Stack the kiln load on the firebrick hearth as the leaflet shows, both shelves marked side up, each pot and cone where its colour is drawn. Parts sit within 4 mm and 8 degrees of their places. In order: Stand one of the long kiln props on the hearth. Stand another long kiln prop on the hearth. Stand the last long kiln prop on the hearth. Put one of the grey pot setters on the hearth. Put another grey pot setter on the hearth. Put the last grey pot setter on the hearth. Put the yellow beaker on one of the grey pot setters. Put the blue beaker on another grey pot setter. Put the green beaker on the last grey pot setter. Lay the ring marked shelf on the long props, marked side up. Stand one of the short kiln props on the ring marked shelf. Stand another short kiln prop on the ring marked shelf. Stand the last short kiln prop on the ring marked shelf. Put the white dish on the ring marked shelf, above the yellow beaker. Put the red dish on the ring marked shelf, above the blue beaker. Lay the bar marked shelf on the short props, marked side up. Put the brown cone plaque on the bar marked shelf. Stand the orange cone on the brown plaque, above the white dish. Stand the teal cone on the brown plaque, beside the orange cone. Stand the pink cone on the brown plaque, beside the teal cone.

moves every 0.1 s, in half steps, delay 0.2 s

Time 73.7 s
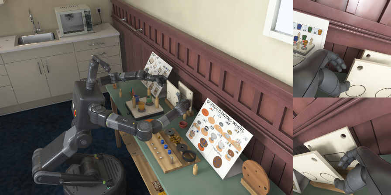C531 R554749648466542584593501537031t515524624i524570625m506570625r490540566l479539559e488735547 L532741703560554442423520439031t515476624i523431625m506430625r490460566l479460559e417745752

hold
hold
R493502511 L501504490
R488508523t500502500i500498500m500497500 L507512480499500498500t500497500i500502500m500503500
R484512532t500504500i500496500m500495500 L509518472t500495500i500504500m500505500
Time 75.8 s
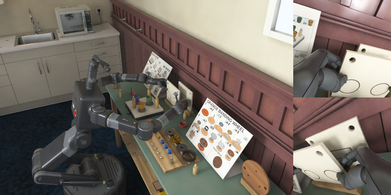C531 R551753656466542584593500537003t516540622i524558624m506558624r490541560l479540555e490736550 L534746697560554441423519439004t516460622i522441624m507441624r490460558l479460553e420744750

Rr500501498l500501498 Lt504468481r499499499
hold
Rt504534480r499501498 L498496497
Lt503468482r500498499
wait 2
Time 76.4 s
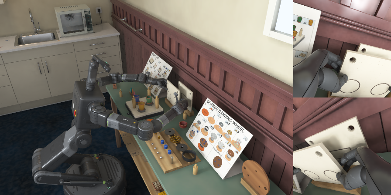C531 R551753656466542584593501537003t516539622i526557624m505558624r490542556l478541551e490736550 L534746697560554441423519439004t516460622i524441624m506441624r490458556l478458551e420744750

R496470500 L501470497e507478500
R496440500 L501440497500500500500
R494408501500498500500 L497408499499500503500
R488404503497498506500 L493402500497500506500
R483408503493500516500 L491406501493500516500
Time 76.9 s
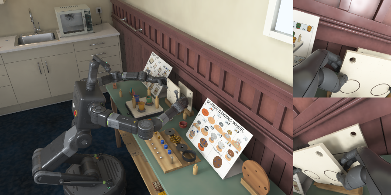C531 R552747655466542584593501537003t516539622i526557624m505558624r490542556l478541551e490733549 L535740696560554441423519439004t516460622i524441624m506441624r490457556l478458551e421740751

R479422500489500525500 L488422500489500525500
R477436500488500530500e504444519 L485436502488500530500e516434488
R472446500489498532500t506534480i494481491r500501500l500501499e505452520 L482446501488500530500
R468450500489498532500e501454518 L478450501488498530500
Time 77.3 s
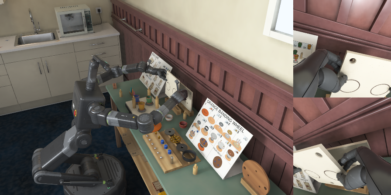C531 R549731655461542582592514537003t516539622i526557624m505558624r490542556l478541551e490723550 L533724696553558438422506438004t515460622i524441624m506441625r490457556l478458551e424729750

R466456501489498532500e502464520 L475456501489498532500
R463458501488500530500 L470460501489500532500t505468482m499521488
R461464500488500530500t507536479i490482491 L468466500487500533500
R456466500489498532500 L465470500486500531500
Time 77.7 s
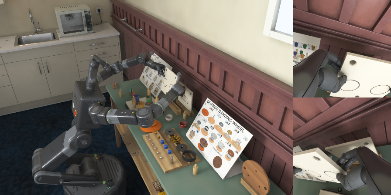C531 R543722655452539578586536535003t515538622i529555623m505558624r490543556l478542551e490714553 L528716697540563434423484438003t514460622i524442624m506441625r490457556l478458551e426718748

R453472499489498532500 L463472501488500530500
R452476500489498532500 L461480500488500530500
R451480499489498532500t508536478i491481490 L460484498487500533500
R451484499489498532500 L458488499487500533500
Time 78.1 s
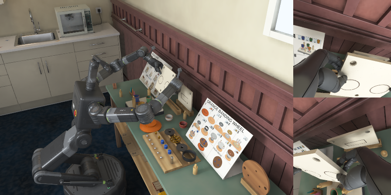C531 R535717654444534575576557531003t515538623i529555623m505558624r490543556l478542551e490709554 L521711697527564428428463441003t515460622i524443624m508441625r490457556l478458551e428712745

R448490498487500533500 L458492499489500532500
R448496498486500531500t511535479i498483492 L456500500489500532500
R448498498486498531500i500484493 L456504500489500532500
R450502497489498532500e500494504 L456506500486498531500
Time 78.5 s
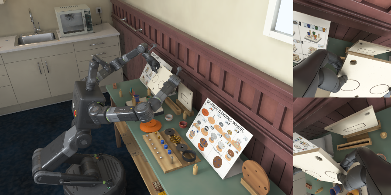C531 R525715654437527573562574526003t513539622i520557624m505558624r490543556l478542551e489706555 L513709696513562423439444445003t515460622i524442624m507441625r490457556l478458551e428709743

R451506499489498532500e499496503 L456510500486498531500
R451510499489500532500 L456516500488500530500
R448514498487498533500 L456522500489500532500t506468482m497521487
R452518498487500533500 L458526499487500533500e499512505
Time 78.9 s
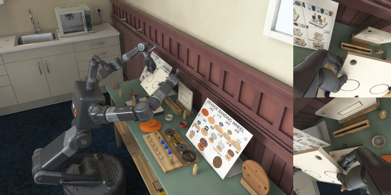C531 R516715653432519570545587519003t515539622i522557624m505558624r490543556l478542551e488704554 L504711696500556417453427450003t515460622i524442624m507441625r490457556l478458551e428708743

R452522498487498533500 L460530498487500533500e493508508
R455526498487498533500t509535479i498482492 L460534498489500532500e492508509
R455528498487498533500 L462534499489500532500e489512509
R458532499488500530500 L462540499489498532500e492516509
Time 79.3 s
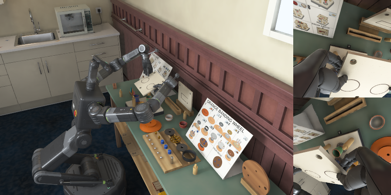C531 R507719652428510569524596511003t515539622i522557624m505558624r490543556l478542551e489706553 L496716696489548413470415457004t516460622i525442624m507441624r490457556l478458551e427710745

R461536500488500530500 L464546498487498533500e493518511
R462546499488500530500i500483492m500482490 L464558498489500532500e489528513
R464554498489498529500 L467566499489500529500
R471554498491498521500 L473562497491500521500
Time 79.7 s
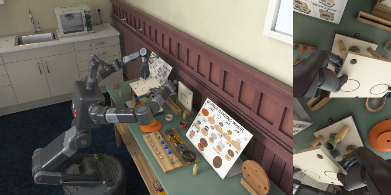C531 R499726652427500569503600503003t515539622i520557624m505558624r490543556l478542551e489709552 L489724695480537409490407464004t516460622i525442624m507441624r490457556l478458551e425713748

R479548500495500512500 L482552497495500512500
R489526502499500505500 L490530499
R494508501
hold
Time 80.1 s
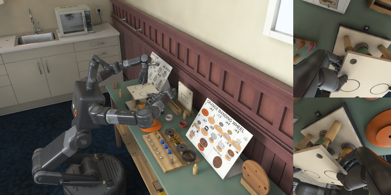C531 R495737652427494569490600498003t515539622i522558624m505558624r490543556l478542551e490714551 L484735695475529408502405469004t516460622i525442624m507441624r490457556l478458551e423720750

hold
R498500501501500497500 L499502498501498497500
R499504503500498496500 L497506499501498495500
R499508503500498493500 L496510500500498493500
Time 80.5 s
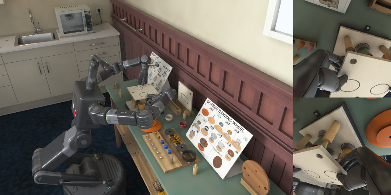C531 R494737652427494568490599498003t515539622i522558624m505558624r490543556l478542551e490715551 L484736695475529408502405469004t516460622i525442624m507441624r490457556l478458551e423721751

R498510504500498493500 L496512500500498493500
R497514502 L496516498
R498516501e503502505 L496518498
R498516501e503502505 L498518497
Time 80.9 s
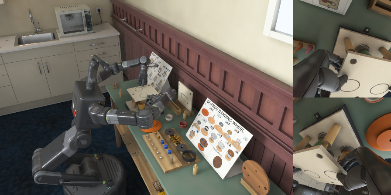C531 R495740652426497568494600498003t515539622i522558624m505558624r490543556l478542551e490716551 L484739695478530407498405469004t516460622i525442624m507441624r490457556l478458551e421722752

R498516501 L499518498
R497514502t508534480i498482492 L499516498
R496512500 L496516498
R497510502 L497512499
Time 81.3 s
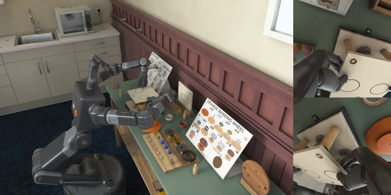C531 R495744652426497567494600498003t515539622i522558624m505558624r490543556l478542551e490716551 L484743695478530407498405469004t516460622i525442624m507441624r490457556l478458551e420725753

R498508501t506526488i498486494m500486493 L499508498t504476489i496514495m498516491
Rt502510497i499495499m500495498 L499502498t501491497i499505498m499506497
Rt500499500i500501500m500501500 Lt500501500i500499500m500499500
Ri500502500
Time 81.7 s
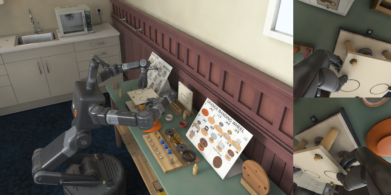C531 R495746652426497568494600498004t515538622i523557624m505558624r490543556l478542551e490718551 L484745695478530407498405469004t516461622i524442624m508441624r490457556l478458551e419726753

Rt501499499i500502500m500502500 Lt500501500i500498500m500498500
Rt501499499i500503500m500502500 Lt500501500i501498500m500498500
Rt501497499i500504500m500504500 Lt500503500i501496500m500496500
Ri500502500m500503500 L497500499t501503499i500498500m500497500
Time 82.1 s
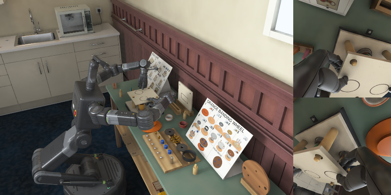C531 R494746652426497567494600498009t515536622i523559624m505560624r490543556l478542551e490718551 L484746695478530407498405469009t516464623i524440624m507439625r490457556l478458551e420726753

Rt500498500i500499500m500501500 Li500501500
Rt500496501i500500501r500498503l500498503
Rt500496502i501502501m501501501r500497504l500499503 Lt500499500
Ri501503501r500498506l501498506 Lt499502501i500499500r500501502l500501502
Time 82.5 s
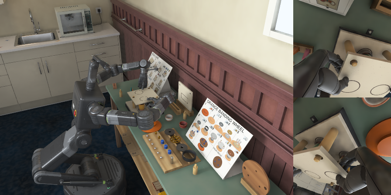C531 R495746652426497567494600498014t515533622i523561624m505563624r490543556l478542551e490718551 L484746695478531407498405469014t516467622i525438624m507436625r490457556l478458551e420726753

Rt500498502m501502501l501499503 Lt499503502i499497501r500504503l500501504
Rt500499501i500502500 Lr500503504l500501503
R506496490i500501500r500500502l500500502 L496498514t499503502i499498501m499499501r500501505l500500503
R518496471r500500502 L495498540r500500504l500500503e490492506
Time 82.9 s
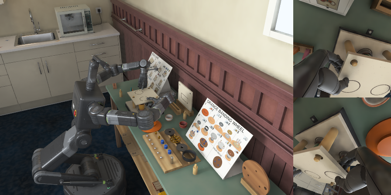C531 R495746652426497567494600498020t515529624i524564625m506565625r490540562l478540556e490718551 L484746695478531407498405469017t516469623i524437625m507436625r490459558l478460554e420726753

R532496456501500497500r500500502 L491498561502502496500i500499500r500501503l500500502
R544498449497498495500r500500502l500500502 L483496566508506493500r500500502l500500502
R555498456491496484500t500494500i500506500m500506500r500500502 L470496557517514485500t500505500i500495500m500496500r500500502
R567496468483492471500t500492500i500508500m500508500l501500501 L463496544527524475500t500508500i500492500m500493500r500500502
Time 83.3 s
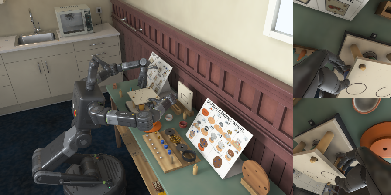C531 R499746646426498567495600498021t515529624i524565625m506565625r490540564l478540558e489718549 L483746703478532408497405468021t515471625i524436625m506435626r490461563l478460557e417725755

R569494483476490459500l501499501e510454545 L462494529535532468500r500500502l501501502
R569494492472488452500i500503500 L461494520540536465500
R567494496470488448500 L461494516542536464500
R566496498470488448500 L458496515541536462500
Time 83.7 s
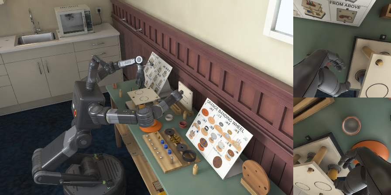C531 R512747640425521562516598486036t515521624i524572625m506572625r490540566l479539560e490714553 L476746712471553420475415453035t515478625i524428625m506428626r490460565l478460559e411723758

R566496498471488445500 L457496514539536463500
R566498501471488445500 L456496512540536465500
R566498501469488446500 L455498510540536465500
R564500502469488446500 L455498510541536462500
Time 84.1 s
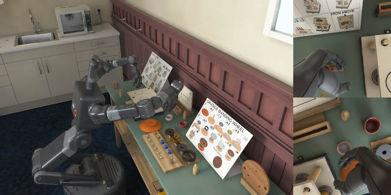C531 R526748639434557549549582471036t515521624i524573625m506573625r490540566l479539560e491705563 L468747716471579446443440443036t515479625i524427625m506428626r490460566l479461560e402720762

R564500502469488446500 L455500510539536463500e436500517
R563500505471486445500 L454500508540536465500e430498515
R563504505471486445500 L452502509538538466500
R563508505471488445500 L452502509535540468500
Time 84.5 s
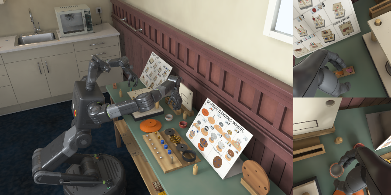C531 R540749638456585529576553462036t515521624i524573625m506573625r490540566l479539560e491699571 L460748720483596476419473448036t515479625i524427625m506428626r490460566l479461560e391720765

R560512504473488449500 L453504511524546474500
R560516504473488453500e498492540 L456504512513554486500
R553520504479492464500 L457506514502562496500
R540524502489496477500 L458506515498564501500
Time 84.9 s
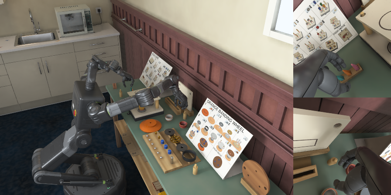C531 R554752638486599508591516463036t515521624i524573625m506573625r490540566l479539560e490695578 L452749723500600500404500472036t515479625i524427625m506428626r490460566l479461560e374721767

R525522499496498489500 L458506515498566501500
R512514497 L458506515500566500500
L459510513500564500500
L457512514500558500500
